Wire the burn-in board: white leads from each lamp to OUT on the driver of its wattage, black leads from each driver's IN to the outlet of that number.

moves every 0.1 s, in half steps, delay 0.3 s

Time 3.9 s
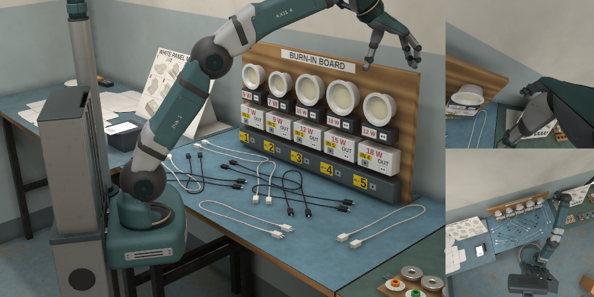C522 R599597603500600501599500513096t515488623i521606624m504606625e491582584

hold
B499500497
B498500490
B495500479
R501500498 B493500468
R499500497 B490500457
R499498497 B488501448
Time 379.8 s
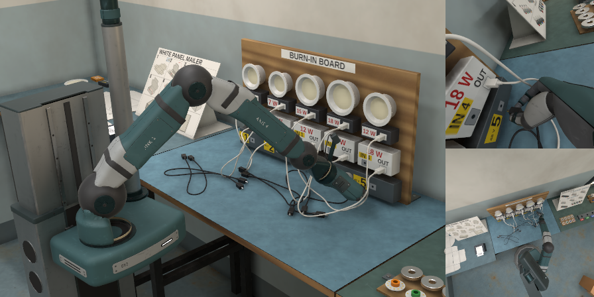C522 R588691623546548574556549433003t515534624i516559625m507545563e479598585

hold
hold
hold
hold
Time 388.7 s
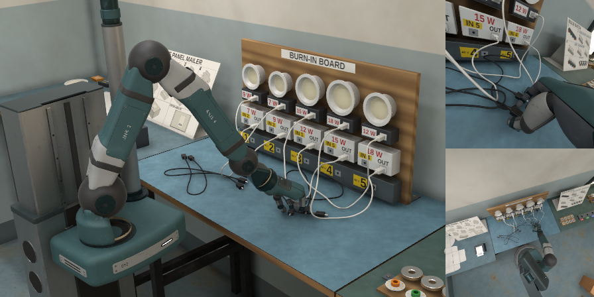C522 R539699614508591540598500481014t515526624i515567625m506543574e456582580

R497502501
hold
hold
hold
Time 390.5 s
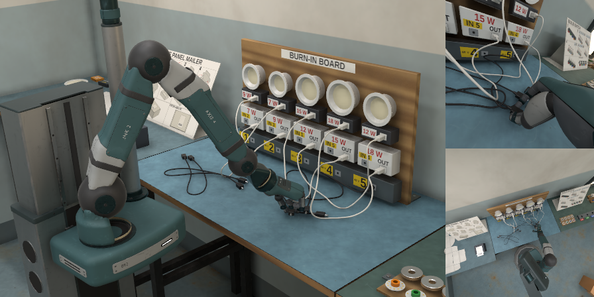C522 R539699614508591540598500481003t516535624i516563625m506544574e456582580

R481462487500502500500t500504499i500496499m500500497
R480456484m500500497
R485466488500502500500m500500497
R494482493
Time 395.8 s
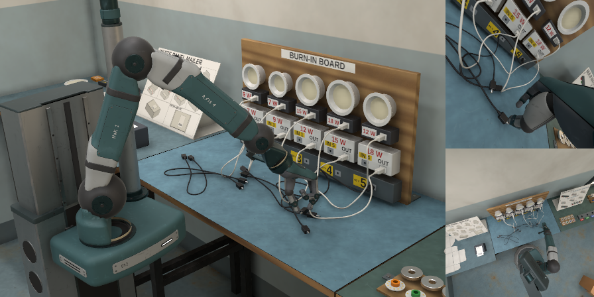C522 R544685592505599487594500534012t515528624i515566625m506544574e448578573

hold
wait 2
R495468496511518510500
R490442492520536520500
R493446489529556530500
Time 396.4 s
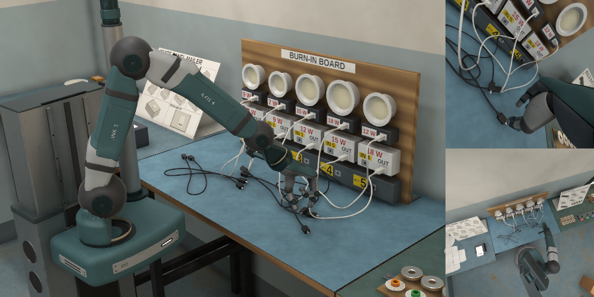C522 R544684592505599487594500534014t515526624i515567625m506544574e447578573

R500474489534568536500
R506494489533576538500
R505498487528580538500
R503500486525582537500
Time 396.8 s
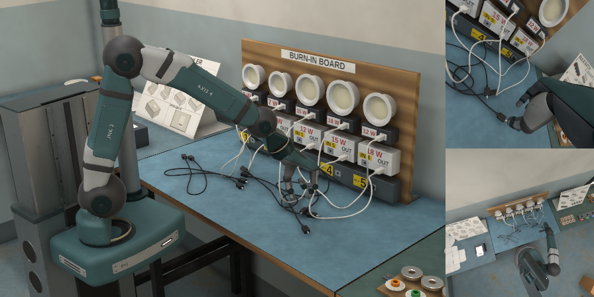C522 R543676591494600497598506519014t515526624i515567625m506544574e444577572

R502504488521582536500
R502504490517584536500
R500504489512584536500
R500504489506584536500
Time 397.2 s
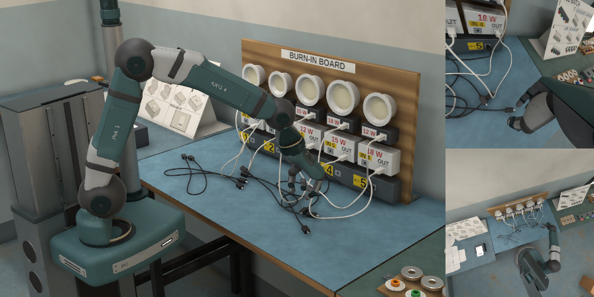C522 R543674590474591531585537464014t515526624i515567625m506544574e450579572

R499504491501586537500
R500502496496586535500
R499502497489584534500
R498500499485582535500
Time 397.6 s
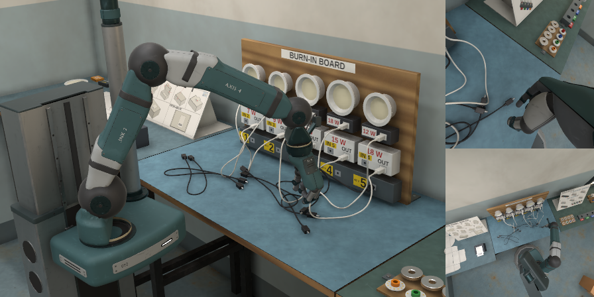C522 R543675589478581554539558429014t515526624i515567625m506544574e458582572

R498502499479582535500
R500502500472582535500
R502502501466580534500
R503504503460576534500
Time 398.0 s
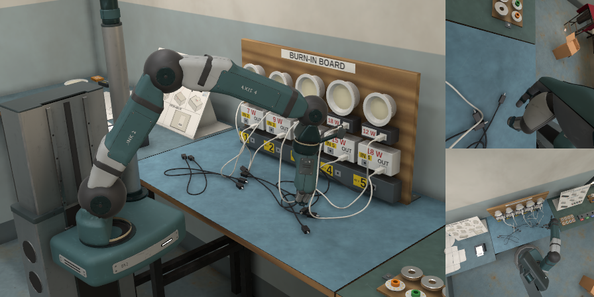C522 R543675588491580559485557419014t515526624i515567625m506544574e466587573

R507512505456572533500
R513534505456562526500
R518552504462548522500
R514540503476528512500
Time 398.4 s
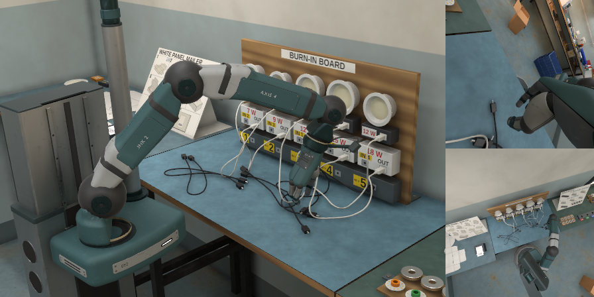C522 R544676588501592539425526439014t515526624i515567625m506544574e477595576

R506518500
hold
R499500497500500500500
hold
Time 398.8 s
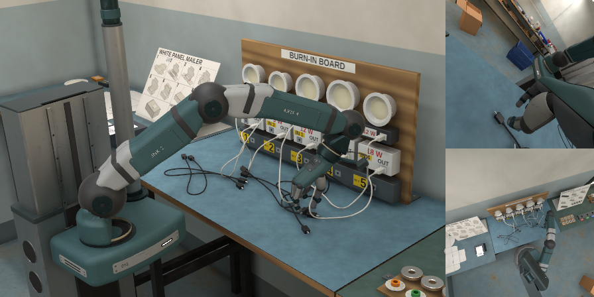C522 R546684588495599513406500465014t515526624i515567625m506544574e489609580

hold
hold
R499526504
R500552506500498500500
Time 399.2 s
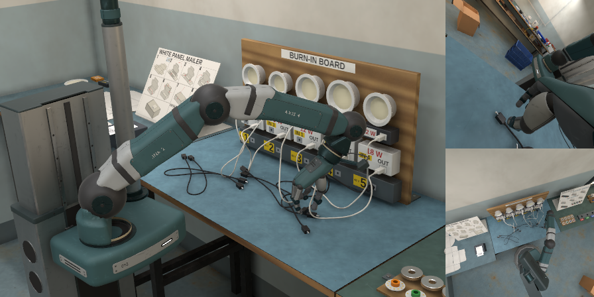C522 R546684587495599513406500466014t515526624i515567625m506544574e489609580

R500560506
R499552504
R497542503
R499534502
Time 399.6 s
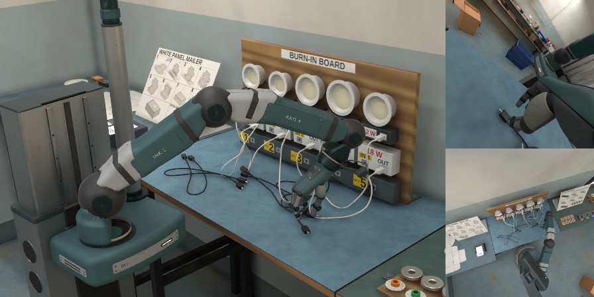C522 R546689588495599513406500466014t515526624i515567625m506544574e490611580

R500520500
R500506500
hold
hold
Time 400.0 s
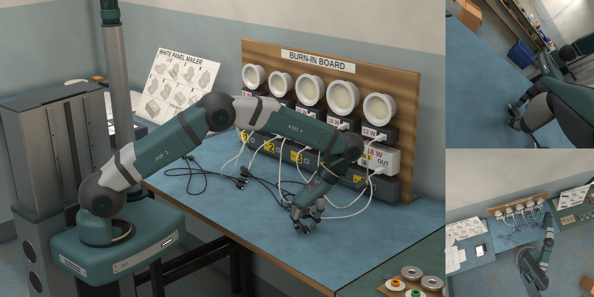C522 R546699589495599513406500465014t515526624i515567625m506544574e492614581

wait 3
Rt500505500i500496500
hold
Rt500505500i500496500
Rt500505500i500495500
Rt500505500i500495500
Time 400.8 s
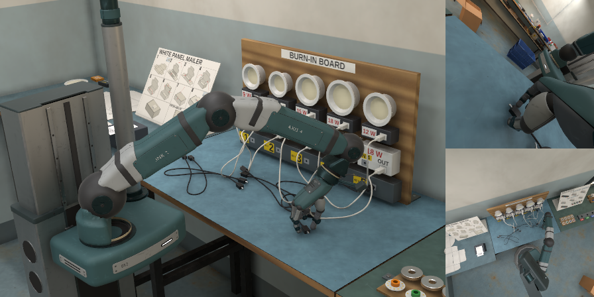C522 R546699589495599513406500465012t515527624i515566625m506544574e492614581

Rt500505500i500495500
Rt500506500i501494500
Rt501504499i501496499
Rt501508497i501492497m500500498
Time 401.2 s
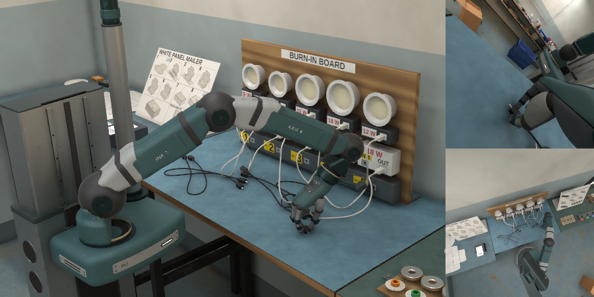C522 R546699589495599513406500465006t515531625i515562626m506544574e492614581

Rt501512495i502488495m500500497
R495494496m500500497
R488476491t502513496m500500497
R481460487500502500500m500500497
